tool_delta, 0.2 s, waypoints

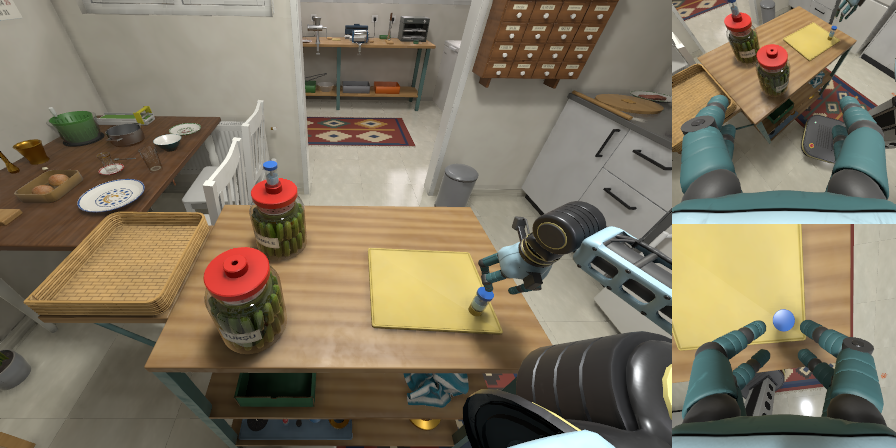R 368 493 381, 4 96 28, 99 0 -13, 34, tips 18 -26 130, 19 24 130, -19 24 130, -19 -24 130. L -409 225 80, 56 60 57, 72 -3 -69, 112, tips 19 66 131, 19 -66 131, -19 -66 131, -19 66 131. Base. Head -31 41. Camera 652, 1 66 75, 100 -1 0

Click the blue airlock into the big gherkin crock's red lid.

R505498538501471499501t500500501i500501501m500502501r500499501 L500500501500500500500 B500500500
